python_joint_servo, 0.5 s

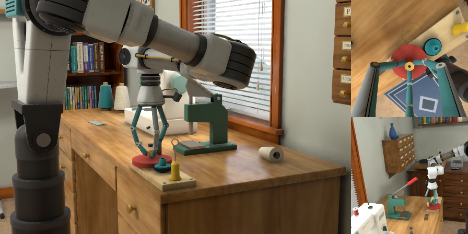R joints 72 9 -94 119 69 -94 -89, 372 127 57, 0 -1 -100, -95 -33 0, 22, tips 0 -17 198, 15 9 199, -15 9 199. Torso joints 344. Base. Camera -235 -1136 395, 47 87 -16, 88 -48 -1
arm.servo_j([1.263, 0.163, -1.635, 2.076, 1.210, -1.646, -1.560])
arm.gripper.move(0.022)
arm.move_thumb(0.000, -0.017, 0.198)
arm.move_index(0.015, 0.009, 0.199)
arm.move_middle(-0.015, 0.009, 0.199)
torso.move(0.344)
base.move(0.000, 0.000, 0.000)

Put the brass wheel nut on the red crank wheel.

arm.servo_j([1.231, 0.160, -1.615, 2.075, 1.184, -1.677, -1.308])
arm.gripper.move(0.007)
arm.move_thumb(0.000, -0.002, 0.193)
arm.move_index(-0.007, -0.004, 0.189)
arm.move_middle(0.008, -0.005, 0.189)
